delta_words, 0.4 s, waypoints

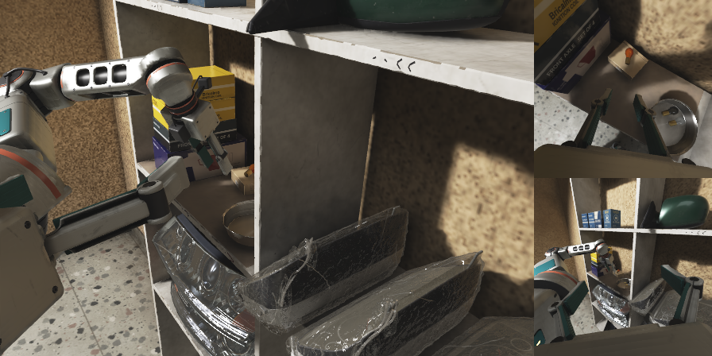R -142 171 329, 22 7 97, 95 -22 -20, 144. L -112 427 912, 28 88 39, 80 1 -59, 48. Camera 539, 1 45 89, 100 -2 0

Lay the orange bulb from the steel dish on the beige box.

done
